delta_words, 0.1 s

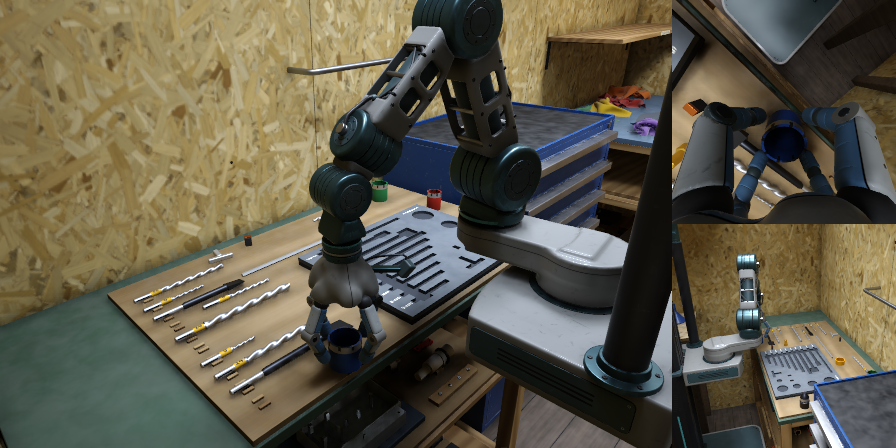R -1 511 655, 0 100 0, -73 0 -68, 70, tips 0 -44 157, 45 0 158, 0 45 158, -45 0 158. Base. Camera 567, -1 42 91, 100 3 0

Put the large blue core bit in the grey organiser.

R down 2 tipaway 0 close 1t500501500i501500500m500501500r499500500 B500500500
